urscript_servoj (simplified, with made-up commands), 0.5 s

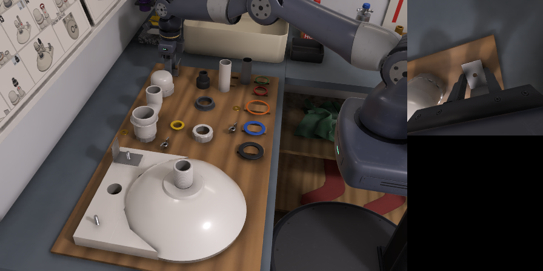R joints 22 87 14 1 78 -23, 701 -261 781, 3 0 -100, 2 -100 0, 39. Torso joints 490. Base. Camera 362 866 1494, 15 -75 -65, -98 -21 2
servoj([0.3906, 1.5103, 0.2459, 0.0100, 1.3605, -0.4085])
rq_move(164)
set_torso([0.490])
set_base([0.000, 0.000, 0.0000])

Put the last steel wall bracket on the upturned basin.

servoj([0.3816, 1.4321, 0.3103, 0.0066, 1.3708, -0.4252])
rq_move(177)
